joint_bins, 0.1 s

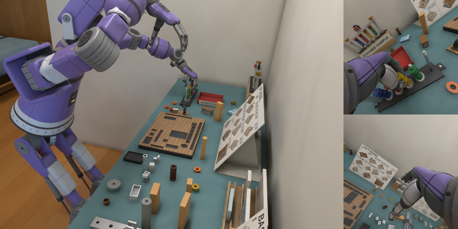R joints 140 20 -61 95 79 -115 69, 462 -26 1304, 0 0 -100, 100 0 0, 96, tips 15 -12 123, 21 106 124, 4 106 125, -13 107 122. L joints 80 86 -79 59 130 -39 -48, 432 644 874, 0 0 -100, -100 1 0, 15, tips 14 -31 124, 24 -60 125, 6 -62 125, -10 -43 55. Torso joints 433. Base. Camera 721 -963 1552, -21 86 -47, 96 27 6

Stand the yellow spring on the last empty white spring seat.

128 128 128 128 128 128 128 255 128 128 128 128 128 128 128 128 128 128 128 128 128 128 128 128 129 128 127 1 128 128 128 128 128 128 128 128 128 128 128 128 128 128 128 128
